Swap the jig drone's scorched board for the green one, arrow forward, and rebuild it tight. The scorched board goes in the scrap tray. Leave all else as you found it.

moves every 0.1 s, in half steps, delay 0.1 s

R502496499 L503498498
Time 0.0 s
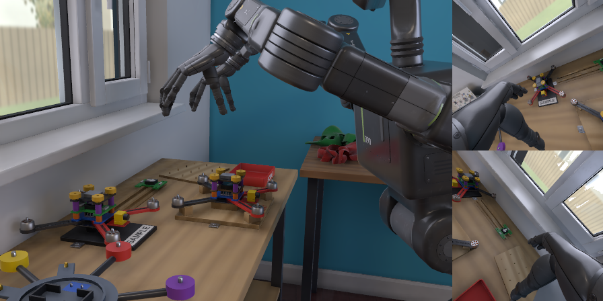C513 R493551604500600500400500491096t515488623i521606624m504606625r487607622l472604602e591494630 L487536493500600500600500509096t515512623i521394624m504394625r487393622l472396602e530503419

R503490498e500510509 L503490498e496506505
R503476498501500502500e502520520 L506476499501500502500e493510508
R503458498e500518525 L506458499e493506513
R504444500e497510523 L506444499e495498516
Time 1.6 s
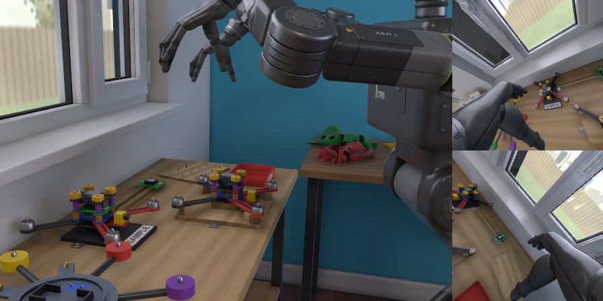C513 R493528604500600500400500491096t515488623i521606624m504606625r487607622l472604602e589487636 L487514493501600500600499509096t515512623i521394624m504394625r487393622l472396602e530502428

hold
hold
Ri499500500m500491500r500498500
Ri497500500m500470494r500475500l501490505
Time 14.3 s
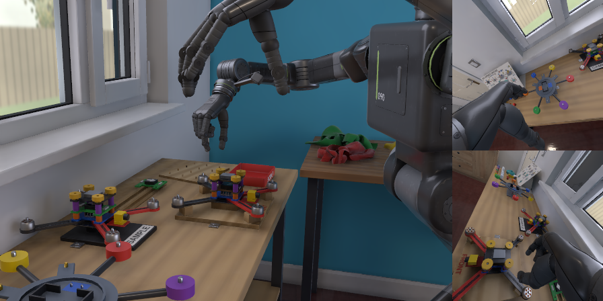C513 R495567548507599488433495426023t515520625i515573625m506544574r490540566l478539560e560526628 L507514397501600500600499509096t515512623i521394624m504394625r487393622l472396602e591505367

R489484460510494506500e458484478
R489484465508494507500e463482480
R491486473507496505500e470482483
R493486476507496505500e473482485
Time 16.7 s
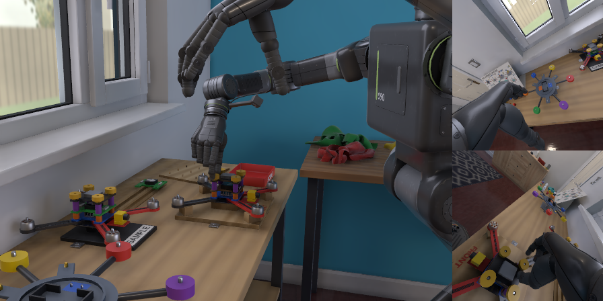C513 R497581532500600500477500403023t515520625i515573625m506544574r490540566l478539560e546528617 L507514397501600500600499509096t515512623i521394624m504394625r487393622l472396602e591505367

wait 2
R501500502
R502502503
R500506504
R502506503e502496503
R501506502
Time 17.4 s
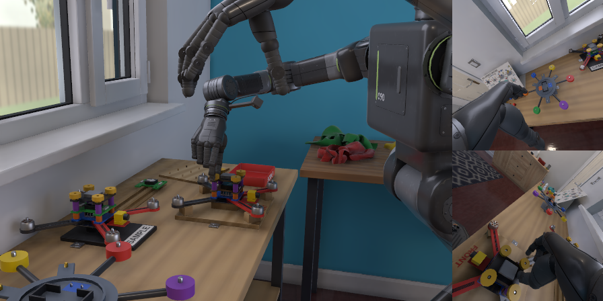C513 R497582532500600500477500403023t515520625i515573625m506544574r490540566l478539560e547529617 L507514397501600500600499509096t515512623i521394624m504394625r487393622l472396602e591505367

R501504502
R501506502
R501508502
R501498502t500501499
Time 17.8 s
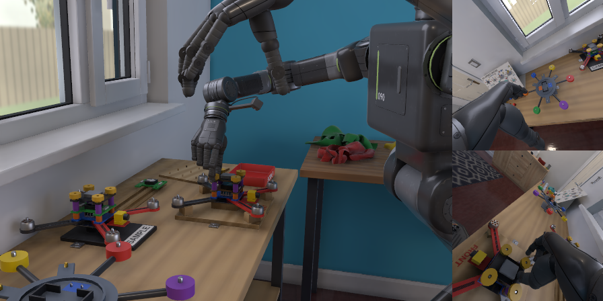C513 R497582532500600500477500403023t515520625i515573625m506544574r490540566l478539560e547528617 L507514397500600500600499509096t515512623i521394624m504394625r487393622l472396602e591505367

hold
hold
hold
hold
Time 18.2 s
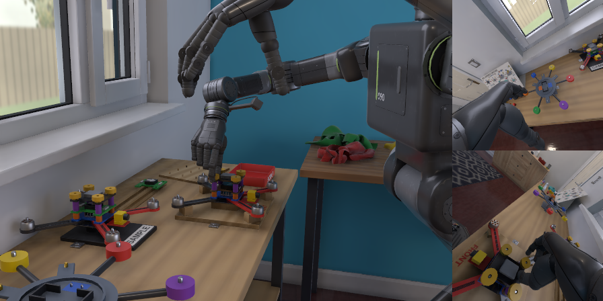C513 R497582532500600500477500403022t515521624i515573625m506544574r490540566l478539560e547528617 L507514397501600500600499509096t515512623i521394624m504394625r487393622l472396602e591505367

hold
Rt500503500i500497500
Ri500496500
Rt500503500
Rt500503500i500496500
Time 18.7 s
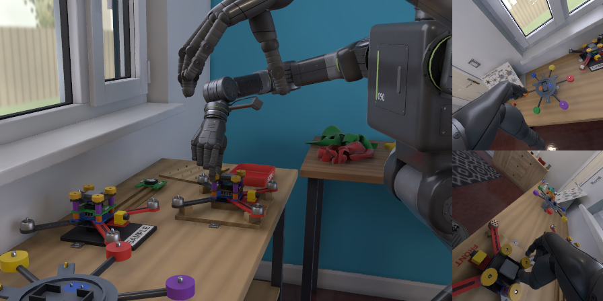C513 R497582532500600500477500403018t515524624i515570625m506544574r490540566l478539560e547528617 L507514397501600500600499509096t515512623i521394624m504394625r487393622l472396602e591505367

hold
Rt500503500i500496500
Rt500503500i500496500
Ri500496500
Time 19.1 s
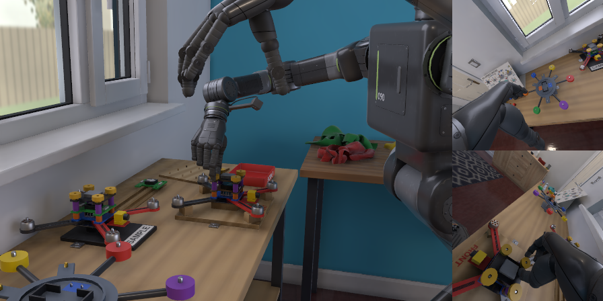C513 R497582532500600500477500403013t516527624i516566625m506544574r490540566l478539560e547528617 L507514397501600500600499509096t515512623i521394624m504394625r487393622l472396602e591505367

Rt500503500i500496500
Rt499499500i499500500
Rt500505499i500494498m500500499l501500499
Rt500510498i501490497m500500497r500500497l501500497
R501498502500486500500t501511497i502488496
R501498502500452500500t501512497i502488497m500500497r500500497l501500497
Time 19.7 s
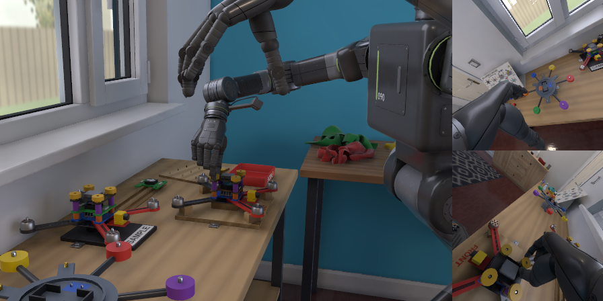C513 R497582532500600500480500402010t516529624i515563625m506544572r490540563l479539558e546528617 L507514397501600500600499509096t515512623i521394624m504394625r487393622l472396602e591505367

R501498502500420500500i502487496m500500497r500500497l501500497
R500496500500398500500m500500497r500500497
R500496500500388500500t499513496i503485495m500500497r500500497l500500498
R500496500498384501500t498511497i502487496m500500497r500500497l500500498e437498416
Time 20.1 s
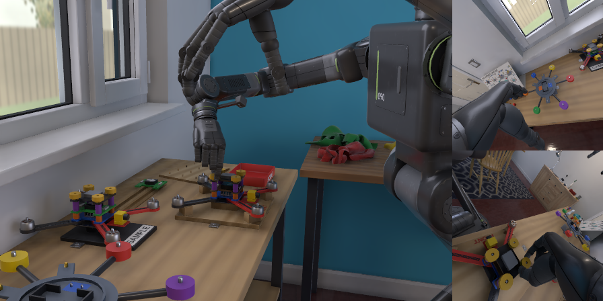C513 R497582532500600501541500409009t517529624i516563625m506544568r491540560l479539555e537531607 L507514397501600500600499509096t515512623i521394624m504394625r487393622l472396602e591505367

R500496500498386501500t498514496i502486495m500500497l500500498
R500494500500422500500t498516495i502484495m500500497r499501498l500501498
R502496499500464500500t498518494i503482494m500500497
R502496499t498520494i503481493m500501498l500501499
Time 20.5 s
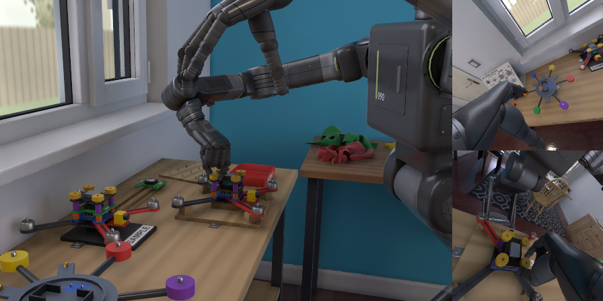C513 R497582532501600500582499443009t517529624i515562625m506544565r490540557l479540552e530530596 L507514397501600500600499509096t515512623i521394624m504394625r487393622l472396602e591505367

Rm500501498r500502499l500501499
hold
Rt499511497i502489497r500501500
R502496499501500502500t500501500i500499500m500499501r500499501l500499501
